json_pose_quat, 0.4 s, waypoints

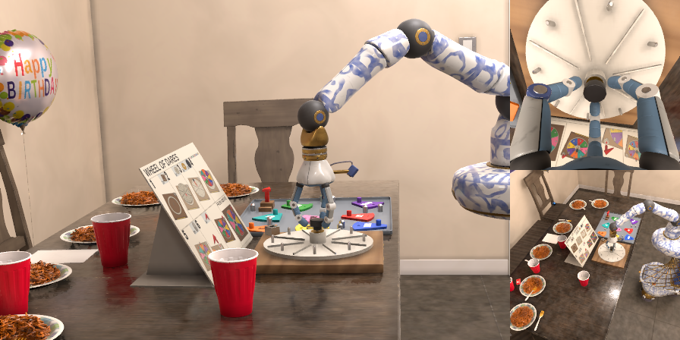R 566 264 850, 0 0 -100, 34 94 0, 45, tips 0 -31 146, 26 15 146, -26 15 147. Base. Camera 403 2193 1292, 16 -97 -16, -99 -15 -5
{"arm": {"position": [0.566, 0.264, 0.850], "rotation": [0.001, -0.172, -0.985, 0.002], "gripper": 0.045, "thumb": [0.000, -0.031, 0.146], "index": [0.026, 0.015, 0.146], "middle": [-0.026, 0.015, 0.147]}, "base": [0.000, 0.000, 0.000]}

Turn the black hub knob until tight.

{"arm": {"position": [0.566, 0.263, 0.850], "rotation": [0.002, 0.248, -0.969, 0.001], "thumb": [0.000, -0.031, 0.147], "index": [0.027, 0.015, 0.147], "middle": [-0.027, 0.015, 0.147]}}
